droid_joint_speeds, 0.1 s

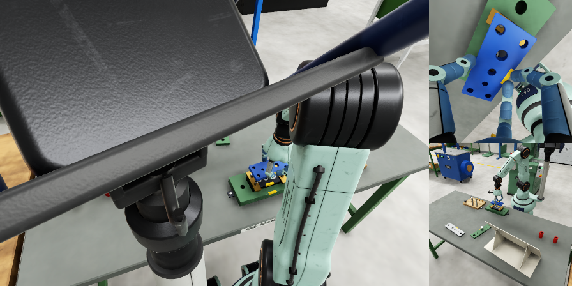R joints 30 -3 130 8 44 143, 274 -158 115, 1 0 -100, -100 -3 -1, 45, tips 0 -47 146, 12 19 141, -9 19 141. Torso joints 175. Base. Camera -119 211 759, 64 -25 -73, -33 -94 3

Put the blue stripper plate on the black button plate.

[-0.01, 0.05, 0.14, 0.04, -0.27, 0.01, 0.79, 0.000, 0.000, 0.000, 0.000, 0.000, 0.000, 0.000, 0.000, 0.000, 0.000, 0.000, 0.000, 0.00]
